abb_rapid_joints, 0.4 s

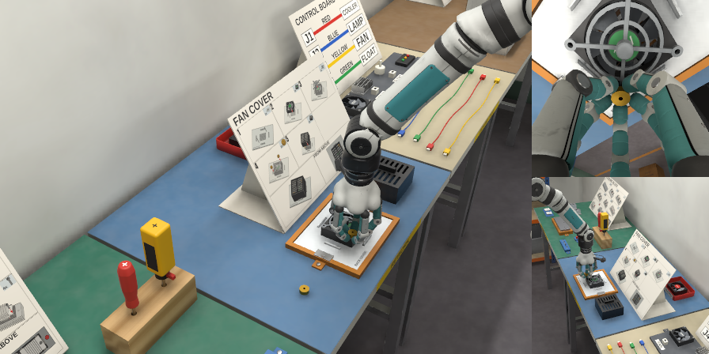R joints -40 42 101 0 36 -156, 473 350 53, 0 0 -100, -96 -28 0, 20, tips 0 -18 147, 17 -6 147, 10 15 147, -11 14 147, -17 -5 147. Torso joints 707. Base. Camera -206 1064 922, 66 -46 -59, -58 -81 -1
MoveAbsJ [-40.2,42.4,101.2,0.1,36.0,-156.0], vmax, fine, tool0;
g_MoveTo 19.7;
Set_thumb [0.0,-17.6,146.5];
Set_index [16.9,-6.1,146.9];
Set_middle [10.4,14.7,146.8];
Set_ring [-10.6,14.5,146.8];
Set_little [-16.6,-5.2,147.0];
Set_torso [707.2];
Set_base [0.0,0.0,0.0];

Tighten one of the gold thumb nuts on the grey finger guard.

MoveAbsJ [-40.2,42.3,101.4,-0.1,36.1,-108.5], vmax, fine, tool0;
g_MoveTo 0.0;
Set_thumb [0.0,-2.4,137.9];
Set_index [-4.3,1.4,133.1];
Set_middle [-3.0,-4.2,132.3];
Set_ring [2.7,-4.0,133.0];
Set_little [5.8,2.2,132.2];
Set_base [0.1,0.1,0.0];
